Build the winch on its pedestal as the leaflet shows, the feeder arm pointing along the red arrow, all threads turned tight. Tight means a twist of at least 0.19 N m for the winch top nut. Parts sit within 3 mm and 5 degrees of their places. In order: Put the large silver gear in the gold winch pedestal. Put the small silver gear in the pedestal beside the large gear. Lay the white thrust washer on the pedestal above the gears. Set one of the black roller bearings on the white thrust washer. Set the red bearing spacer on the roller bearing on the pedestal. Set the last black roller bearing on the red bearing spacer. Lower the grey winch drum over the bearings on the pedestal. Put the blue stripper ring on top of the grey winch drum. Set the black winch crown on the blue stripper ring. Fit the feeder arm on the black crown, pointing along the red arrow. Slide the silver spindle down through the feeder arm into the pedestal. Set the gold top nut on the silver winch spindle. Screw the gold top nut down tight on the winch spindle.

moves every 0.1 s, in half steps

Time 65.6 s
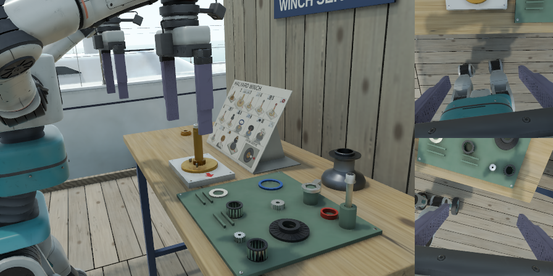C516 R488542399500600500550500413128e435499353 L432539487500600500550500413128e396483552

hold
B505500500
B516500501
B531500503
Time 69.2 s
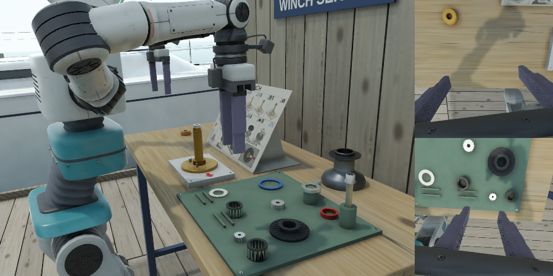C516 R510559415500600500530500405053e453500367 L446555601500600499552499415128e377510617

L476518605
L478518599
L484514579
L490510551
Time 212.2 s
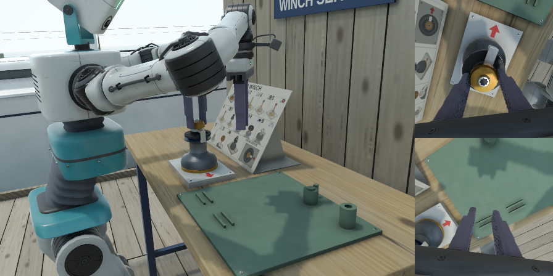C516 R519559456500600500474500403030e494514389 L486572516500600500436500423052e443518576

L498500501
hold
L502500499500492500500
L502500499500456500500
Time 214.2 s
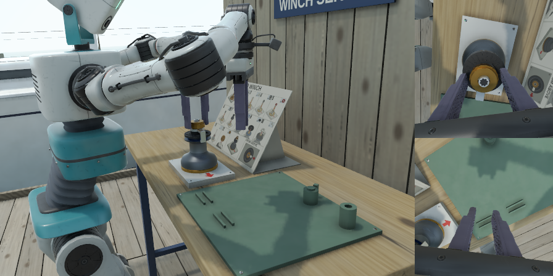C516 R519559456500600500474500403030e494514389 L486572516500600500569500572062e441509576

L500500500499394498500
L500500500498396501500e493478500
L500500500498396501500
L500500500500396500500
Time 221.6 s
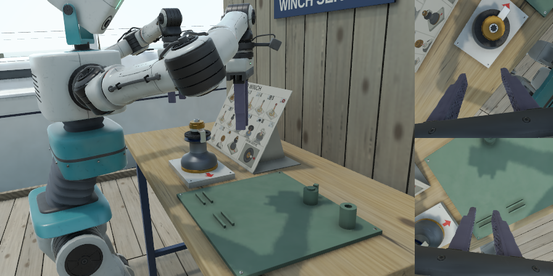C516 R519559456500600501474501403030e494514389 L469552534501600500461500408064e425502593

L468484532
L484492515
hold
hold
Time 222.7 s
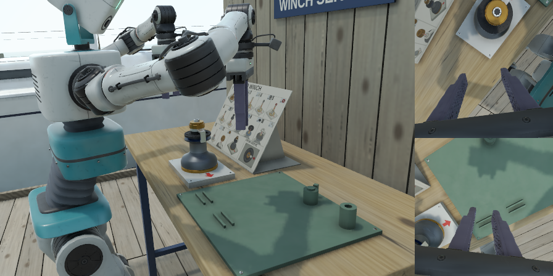C516 R519559456500600500474500403030e494514389 L464550538500600500461500408064e422501596

done
